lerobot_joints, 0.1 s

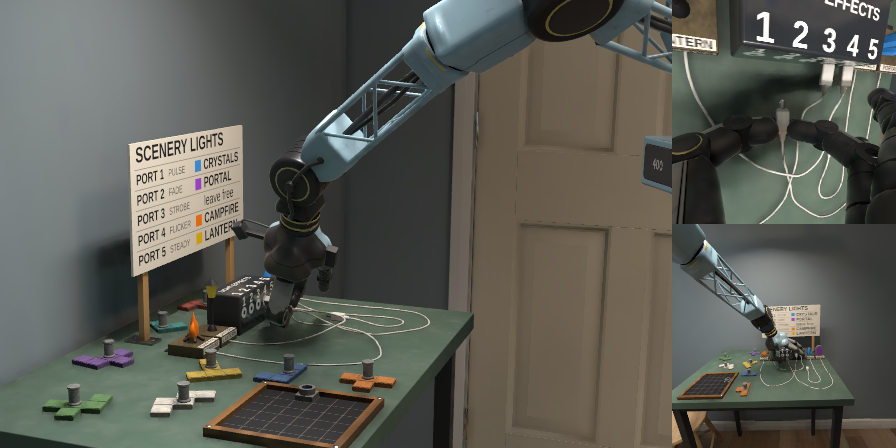R joints -39 74 -56 99 -131 -33 -97, 752 -123 39, 6 -47 -88, -41 -81 41, 7, tips 0 -18 157, 30 93 177, 0 13 160, -30 91 178. Torso joints 585. Camera 852 1381 465, -11 -98 -18, -99 11 1
{"j1.pos": -38.6, "j2.pos": 73.8, "j3.pos": -55.7, "j4.pos": 98.8, "j5.pos": -131.0, "j6.pos": -33.3, "j7.pos": -96.9, "grip.pos": 5, "thumb_x.pos": 0.0, "thumb_y.pos": -17.5, "thumb_z.pos": 157.2, "index_x.pos": 30.3, "index_y.pos": 92.9, "index_z.pos": 176.8, "middle_x.pos": 0.0, "middle_y.pos": 12.9, "middle_z.pos": 159.9, "ring_x.pos": -30.3, "ring_y.pos": 90.7, "ring_z.pos": 177.7, "t1.pos": 585.4}

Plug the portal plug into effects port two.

{"j1.pos": -37.5, "j2.pos": 75.2, "j3.pos": -56.2, "j4.pos": 96.2, "j5.pos": -131.0, "j6.pos": -34.5, "j7.pos": -95.4, "grip.pos": 0, "thumb_x.pos": 0.0, "thumb_y.pos": -10.1, "thumb_z.pos": 153.8, "index_x.pos": 30.3, "index_y.pos": 92.7, "index_z.pos": 176.8, "middle_x.pos": 0.0, "middle_y.pos": -0.4, "middle_z.pos": 152.8, "ring_x.pos": -30.3, "ring_y.pos": 92.1, "ring_z.pos": 177.1, "t1.pos": 585.4}
